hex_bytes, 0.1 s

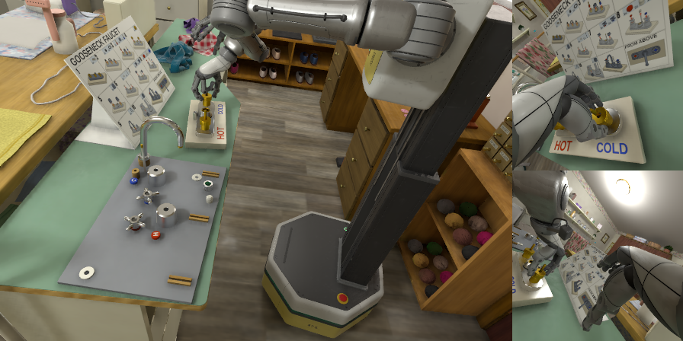R -132 448 1217, -40 79 -47, -52 -62 -59, 104, tips 9 -10 133, 25 112 135, 6 113 135, -11 113 131. L -109 556 1029, 0 100 0, 88 0 48, 37, tips 14 -24 134, 26 -78 135, 7 -77 136, -11 -44 71. Base. Camera 1479, 8 66 75, 99 -12 0

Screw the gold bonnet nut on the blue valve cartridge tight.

8008008008008008000008008008008008008008008008008008008007F88048017F4804883BCF8037EB80080080D800800817800800800800800800800
